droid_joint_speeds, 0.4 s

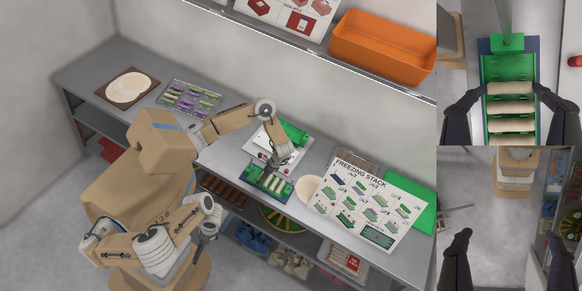R joints 136 -2 -103 107 -61 39 113, 282 -33 242, 0 0 -100, 0 100 0, 126, tips 0 -74 146, 0 74 147. L joints -54 131 11 96 -49 26 35, 295 503 40, -23 0 -97, 1 100 0, 79, tips 0 49 146, 0 -47 146. Torso joints 532. Base. Camera 470 -463 1414, -26 57 -78, 85 52 9

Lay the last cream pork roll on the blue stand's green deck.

[0.00, 0.00, 0.00, 0.00, 0.00, 0.00, 0.00, 0.00, 0.000, 0.000, 0.000, 0.000, 0.000, 0.000, 0.08, 0.00, -0.02, 0.04, -0.04, 0.02, 0.00, 0.17, 0.000, 0.026, 0.000, 0.000, -0.030, 0.000, 0.000, 0.000, 0.000, 0.000]
